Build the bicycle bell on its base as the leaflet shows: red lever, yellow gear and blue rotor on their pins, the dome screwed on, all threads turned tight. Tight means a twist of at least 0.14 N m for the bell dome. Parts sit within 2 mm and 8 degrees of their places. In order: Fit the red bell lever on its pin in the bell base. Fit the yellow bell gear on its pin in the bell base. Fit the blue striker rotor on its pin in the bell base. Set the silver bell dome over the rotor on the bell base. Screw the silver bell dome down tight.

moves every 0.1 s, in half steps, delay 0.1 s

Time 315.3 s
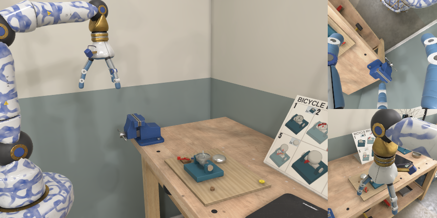C515 R444537499501600500429501570142t500418647i571541647m429541647e386490445

hold
B503498500
B510493500
B519487500
B527482500
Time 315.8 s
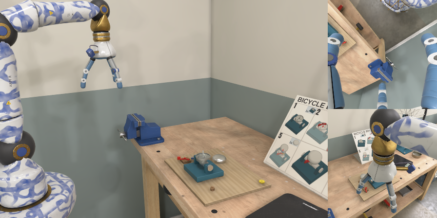C515 R449537500501600500429501570142t500418647i571541647m429541647e391490446

B534477501
B540473501
B543471500
B542471500
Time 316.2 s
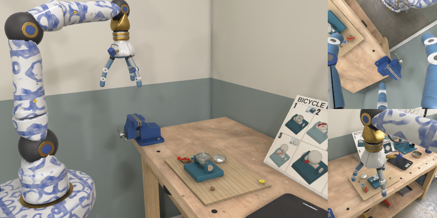C515 R465537504501600500429501570142t500418647i571541647m429541647e404490449

B540473501
B536476501
B530480500
B521486500
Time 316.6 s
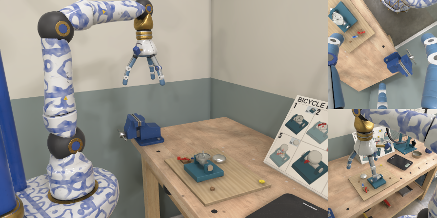C515 R485537508501600500429501570142t500418647i571541647m429541647e424490453

B511493500
hold
hold
hold
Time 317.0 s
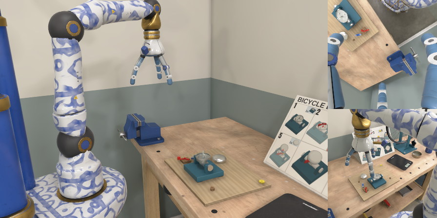C515 R489537509501600500429501570142t500418647i571541647m429541647e431490454

hold
hold
hold
hold
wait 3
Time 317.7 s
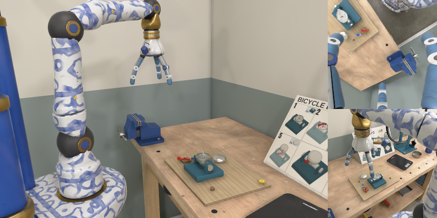C515 R489537509501600500429501570142t500418647i571541647m429541647e431490454

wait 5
R502506499500508500500t500506500i495497500m505497500
R504512500500516500500t500512500i490494500m510494500
R506518498500526500500t500511500i490494500m510494500
R506522498500532500500t500509499i491495499m509495499
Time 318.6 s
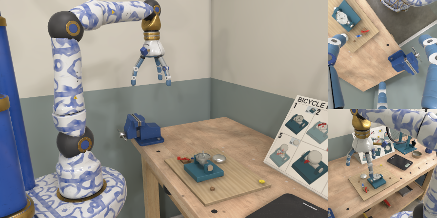C515 R490538509501600500433501574134t500425647i565538647m435537647e431490454

R508526497500536500500t500506500i491495500m509495500
R508528497500536500500t500505500i490495500m510495500
R511534498500536500500t500506500i490494500m510494500
R511538498500536500500t500507500i490494500m510494500
